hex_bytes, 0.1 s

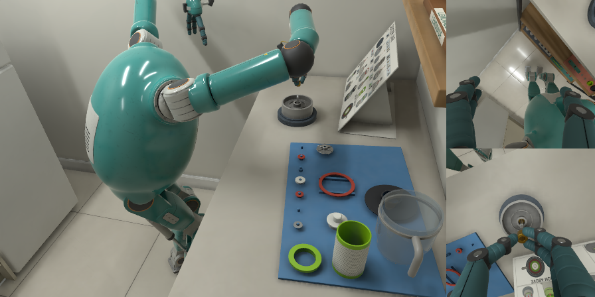R 217 610 1187, 0 100 -1, 53 1 85, 6, tips 0 -12 145, 12 11 146, -12 12 146. L -147 489 1407, 0 100 0, 40 0 -92, 126, tips 0 75 145, 12 -74 147, -12 -74 147. Base. Camera 767, -6 60 80, 100 9 0

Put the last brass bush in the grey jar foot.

8067FF862800800800FFF800800800800800800800800800800800800800800800000800800800800800800800800800800800800
